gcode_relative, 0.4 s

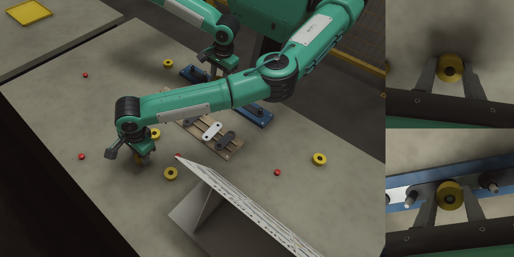R 368 22 56, 1 -1 -100, 0 -100 1, 38. L 766 41 15, -1 -1 -100, 1 -100 1, 38. Base. Camera 987 446 742, -45 -40 -80, -68 73 2

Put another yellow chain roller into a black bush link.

T1 G91 G1 X0.0 Y-0.2 Z-15.8 A0.0 B0.0 C0.0 S28.0
T2 G91 G1 X0.0 Y0.0 Z0.0 A0.0 B0.0 C0.0 S27.9
